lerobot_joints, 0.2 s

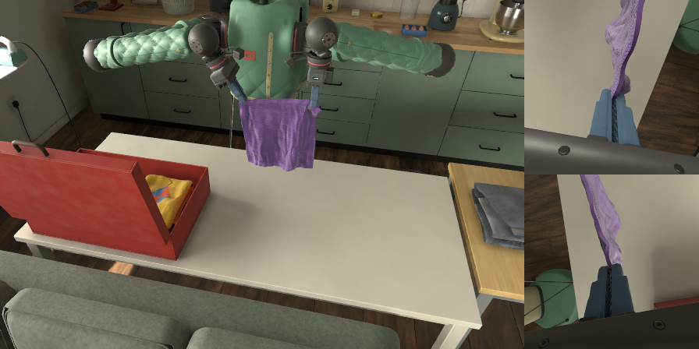R joints 96 31 -74 105 109 -77 -14, 704 71 1154, -3 52 -85, 100 0 -4, 3. L joints 105 56 -80 109 105 -107 -33, 696 294 1160, 0 -1 -100, -100 0 0, 3. Torso joints 577. Base. Camera 1757 355 1739, -76 -16 -64, -21 98 1
{"right_j1.pos": 96.0, "right_j2.pos": 31.4, "right_j3.pos": -74.1, "right_j4.pos": 105.0, "right_j5.pos": 109.2, "right_j6.pos": -76.6, "right_j7.pos": -13.5, "right_grip.pos": 3, "left_j1.pos": 104.6, "left_j2.pos": 55.7, "left_j3.pos": -80.4, "left_j4.pos": 109.3, "left_j5.pos": 105.2, "left_j6.pos": -107.0, "left_j7.pos": -33.2, "left_grip.pos": 2, "t1.pos": 577.3, "forward.pos": 0.0, "left.pos": 0.0, "turn_left.pos": 0.0}

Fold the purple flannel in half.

{"right_j1.pos": 96.2, "right_j2.pos": 30.3, "right_j3.pos": -74.5, "right_j4.pos": 104.1, "right_j5.pos": 108.8, "right_j6.pos": -76.2, "right_j7.pos": -13.5, "right_grip.pos": 0, "left_j1.pos": 104.6, "left_j2.pos": 56.3, "left_j3.pos": -80.5, "left_j4.pos": 108.8, "left_j5.pos": 104.7, "left_j6.pos": -107.3, "left_j7.pos": -34.5, "left_grip.pos": 0, "t1.pos": 577.6, "forward.pos": -0.1, "left.pos": 0.3, "turn_left.pos": 0.0}
